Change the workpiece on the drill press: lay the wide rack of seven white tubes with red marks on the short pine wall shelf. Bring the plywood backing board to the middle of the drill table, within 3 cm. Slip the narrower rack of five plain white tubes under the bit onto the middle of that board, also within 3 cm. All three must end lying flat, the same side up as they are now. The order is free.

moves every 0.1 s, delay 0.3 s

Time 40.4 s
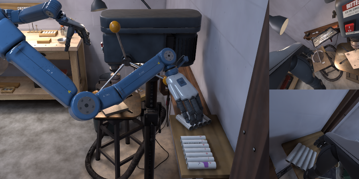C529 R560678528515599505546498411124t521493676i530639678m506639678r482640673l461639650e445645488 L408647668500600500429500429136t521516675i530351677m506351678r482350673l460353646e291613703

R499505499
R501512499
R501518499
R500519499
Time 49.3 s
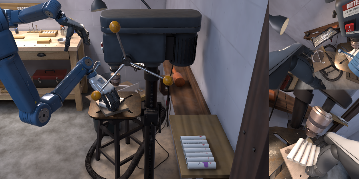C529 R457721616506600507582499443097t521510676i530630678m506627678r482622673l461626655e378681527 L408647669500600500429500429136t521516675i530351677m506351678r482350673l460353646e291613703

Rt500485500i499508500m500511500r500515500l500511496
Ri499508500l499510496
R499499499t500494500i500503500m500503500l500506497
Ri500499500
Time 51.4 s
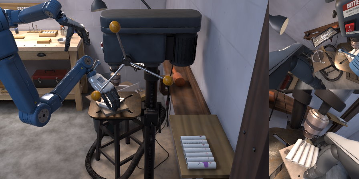C529 R454715614504600506582500443128t521492676i530642678m506641678r482642673l462636651e377681527 L408647669500600500429500429136t521516675i530351677m506351678r482350673l460353646e291613703

R462516488495504511500e463499515
R469524489496503509500
R485525495497502505500e496500502
R500522503e515500501
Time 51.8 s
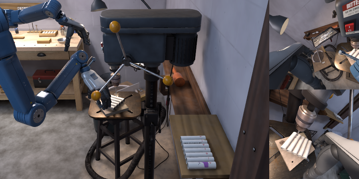C529 R437715609490599501578509438129t521491676i530642678m506641678r482642673l462637651e364681531 L408647669500600500429500429136t521516675i530351677m506351678r482350673l460353646e291613703

R511512510e528498505
R515504515e530495511
R516499517e528494516
R515498518e526494517
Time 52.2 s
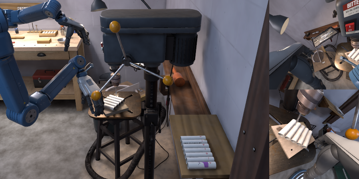C529 R434724609486599499576510436129t521492676i530642678m506641678r482642673l462637651e366681530 L408647669500600500429500429136t521516675i530351677m506351678r482350673l460353646e291613703

R513498516e524494515
R512498514i502500500e522494512
R508498507e514495508
R503498502i502499501e506497505
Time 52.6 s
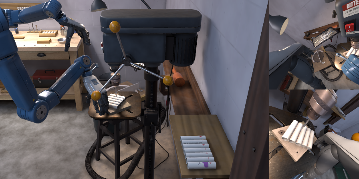C529 R440724616485599498576510436129t521492676i529642678m506641678r482642673l462637651e377679536 L408647669500600500429500429136t521516675i530351677m506351678r482350673l460353646e291613703

Re502499502
hold
hold
R495496494500497499500t500499500i499502500m500502500r500501500l498506497
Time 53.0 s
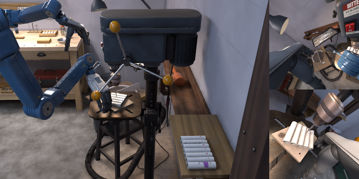C529 R443724619485599499576510436129t521491676i531642678m506641678r482642673l462637651e380678537 L408647669500600500429500429136t521516675i530351677m506351678r482350673l460353646e291613703

R490493489500493498500t500495499i499505499m500505500r500505500l498508496
R484490485501489497500t500493499i499507498m500508500r500507500l499508496
R480488483501486497500m500506500l499508496
R476487483501483497500
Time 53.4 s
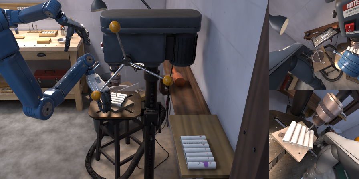C529 R441722618487599498579509440133t521490676i530644678m505644678r482644673l461639650e379679533 L408647669500600500429500429136t521516675i530351677m506351678r482350673l460353646e291613703

R475487484501482496500
R475487485502482496500e502503462
R476488485502482497500e504501462
R478489486502483498500e505500465
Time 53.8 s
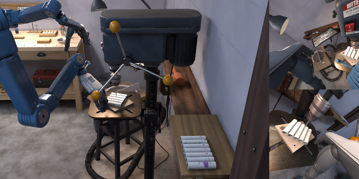C529 R432717611494600497592505460136t521484675i530649677m505649678r482649673l460647646e376682518 L408646668500600500429500429136t521516675i530351677m506351678r482350673l460353646e291613703

R480490487502485498500
R485492490502489499500
R490494492502493499500
R494497496501496500500
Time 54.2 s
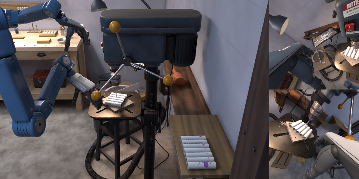C529 R424713607499600498598501482136t521484675i530649677m505649678r482649673l460647646e378682502 L408647669500600500429500429136t521516675i530351677m506351678r482350673l460353646e291613703

R498498498
hold
hold
hold
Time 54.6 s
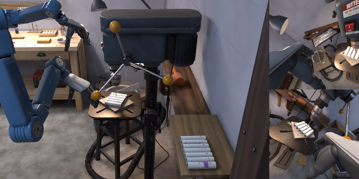C529 R420711604500600500600500491136t521484675i530649677m505649678r482649673l460647646e378682497 L408647668500600500429500429136t521516675i530351677m506351678r482350673l460353646e291613703

hold
hold
hold
hold
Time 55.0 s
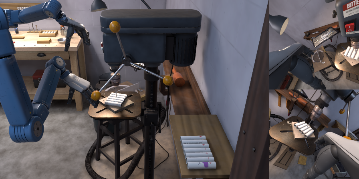C529 R420711605500600500600500491136t521484675i530649677m505649678r482649673l460647646e378682497 L408647669500600500429500429136t521516675i530351677m506351678r482350673l460353646e291613703

hold
hold
hold
hold
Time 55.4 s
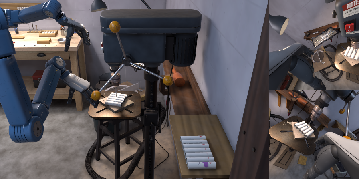C529 R420711604500600500600500491136t521484675i530649677m505649678r482649673l460647646e378682497 L408647669500600500429500429136t521516675i530351677m506351678r482350673l460353646e291613703

hold
hold
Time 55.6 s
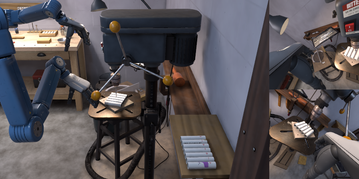C529 R420711604500600500600500491136t521484675i530649677m505649678r482649673l460647646e378682497 L408647669500600500429500429136t521516675i530351677m506351678r482350673l460353646e291613703

hold
hold
hold
hold
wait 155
done
